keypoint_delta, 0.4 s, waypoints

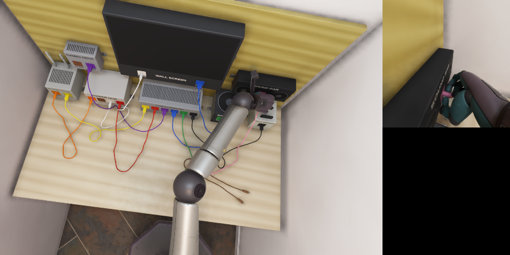R 400 950 472, 9 83 55, 99 -1 -15, 4, tips 17 33 106, 18 61 107, 7 44 72, -10 40 62, -21 39 56. Base. Camera 1158, 10 94 32, 99 -11 0

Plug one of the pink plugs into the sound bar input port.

R501497496496501500505501499t500497501i500502501m499499503r500500507l500500503 B500500500
